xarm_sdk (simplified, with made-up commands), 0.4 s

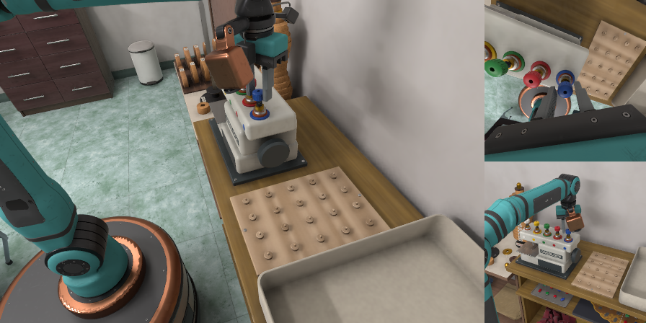R 580 -162 227, 0 0 -100, 35 -94 -1, 34. Camera 300 -634 530, 32 67 -67, 87 -49 -8
arm.set_servo_cartesian([580.3, -162.2, 226.8, -179.7, 0.2, 20.3])
arm.set_gripper_position(266)

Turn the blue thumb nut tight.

arm.set_servo_cartesian([579.8, -162.6, 226.6, -179.8, 0.1, 74.9])
